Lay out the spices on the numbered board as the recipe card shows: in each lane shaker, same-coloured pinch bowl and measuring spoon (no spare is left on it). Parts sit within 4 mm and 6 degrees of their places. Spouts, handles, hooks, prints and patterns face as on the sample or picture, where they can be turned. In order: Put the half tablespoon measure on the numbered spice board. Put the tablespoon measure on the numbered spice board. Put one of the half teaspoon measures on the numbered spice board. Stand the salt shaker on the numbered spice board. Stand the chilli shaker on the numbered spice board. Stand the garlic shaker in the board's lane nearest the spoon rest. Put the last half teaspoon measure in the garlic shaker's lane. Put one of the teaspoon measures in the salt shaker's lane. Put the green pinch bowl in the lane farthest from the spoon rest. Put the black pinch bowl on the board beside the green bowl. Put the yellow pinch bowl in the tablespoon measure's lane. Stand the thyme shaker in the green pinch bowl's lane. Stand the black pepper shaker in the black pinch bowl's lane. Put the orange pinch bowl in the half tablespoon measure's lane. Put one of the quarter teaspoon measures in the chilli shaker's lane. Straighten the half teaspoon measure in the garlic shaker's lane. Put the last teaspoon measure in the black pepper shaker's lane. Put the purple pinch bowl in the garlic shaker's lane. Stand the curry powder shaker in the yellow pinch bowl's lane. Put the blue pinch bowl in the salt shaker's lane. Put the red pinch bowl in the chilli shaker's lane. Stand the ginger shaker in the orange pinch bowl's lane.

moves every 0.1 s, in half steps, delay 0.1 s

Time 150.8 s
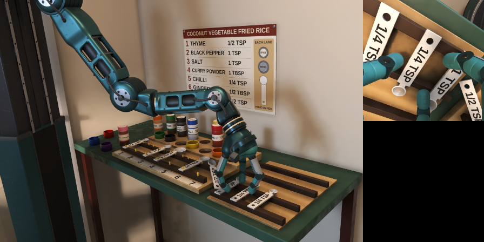C516 R530613455500600500432500574056t500463652i531518652m469518652e455550488

hold
Rt500502500i491495500m509495500
Ri489494501m510494501
Ri489494500m511494501
Ri491495500m509495500
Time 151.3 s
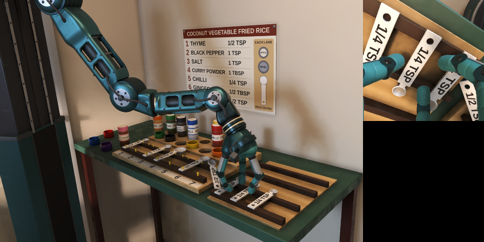C516 R530613455500600500433500574044t500465652i524514653m476514653e455550488

hold
hold
hold
hold
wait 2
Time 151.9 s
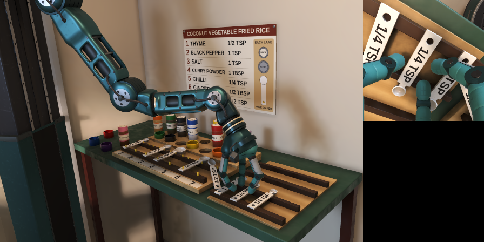C516 R530613455500600500433500574033t500465652i517510653m483510653e455550488

R502510501
R503520503
R501522504498498501500
R500520500
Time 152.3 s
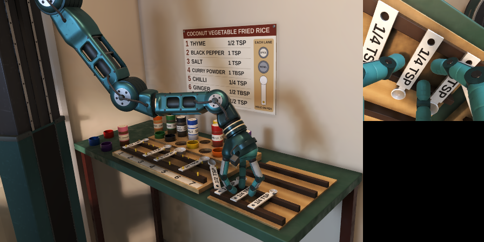C516 R530615456500600500432500574033t500465652i517510653m483510653e455550488

R500512500500500500500
hold
hold
Rt500509500
hold
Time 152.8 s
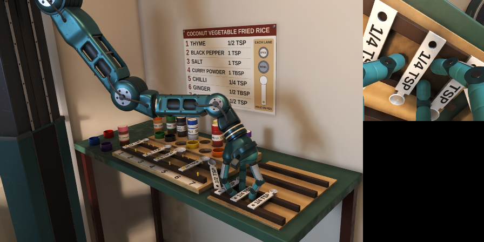C516 R530617456500600500432500573033t500466652i517510653m483510653e456550488

hold
hold
Rt500502500
Rt500503500i500500499
Rt500504500
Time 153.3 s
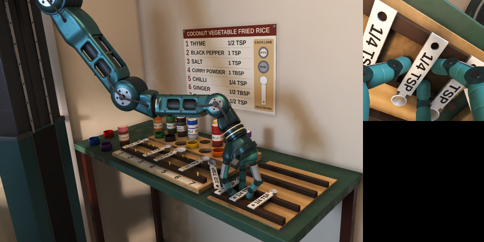C516 R530617456500600500432500573027t500474653i517510653m483510653e456550488

hold
Rt500504499i500500499
Rm500500499
Rt500503498
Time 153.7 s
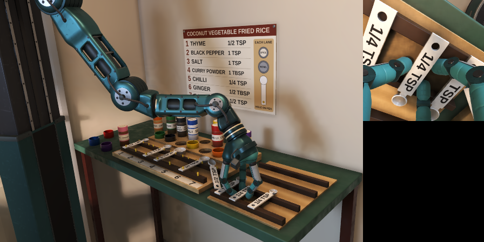C516 R530617456500600500432500573027t500475653i517510652m483510653e456550488

Rt500502497i499500500
R500498500t500501497i499499501
R498484501
R494468508
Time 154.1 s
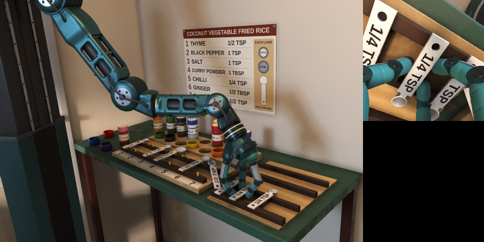C516 R530617456500600500432500573027t500475651i517510652m483510652e456550488

R480462526
R464462544499500498500
R444468570498500499500t500500503i500500499m500500501
R430476590t500500505m501500502
